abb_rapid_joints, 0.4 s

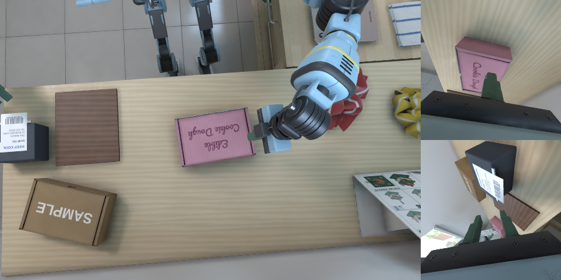R joints 149 121 -97 110 -56 64 -116, 381 -543 136, 76 46 -45, -53 5 -84, 40. L joints 135 24 -92 64 -62 86 -52, 623 113 135, -2 -38 -93, 100 -5 0, 0. Torso joints 362. Base. Camera 695 -34 860, -12 4 -99, 21 98 2
T_ROB_R: MoveAbsJ [149.0,120.6,-96.9,109.9,-55.6,63.9,-116.0], vmax, fine, tool0;
T_ROB_R: g_MoveTo 40.0;
T_ROB_L: MoveAbsJ [135.1,24.5,-92.5,63.8,-61.8,85.8,-51.9], vmax, fine, tool0;
T_ROB_L: g_MoveTo 0.0;
Set_torso [362.3];
Set_base [0.0,0.0,0.0];

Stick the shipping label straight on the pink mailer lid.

T_ROB_R: MoveAbsJ [150.4,122.9,-97.4,102.2,-49.3,67.1,-127.7], vmax, fine, tool0;
T_ROB_L: MoveAbsJ [135.0,24.5,-92.5,63.8,-61.8,85.8,-51.9], vmax, fine, tool0;
Set_torso [363.2];
Set_base [0.0,-0.1,0.0];
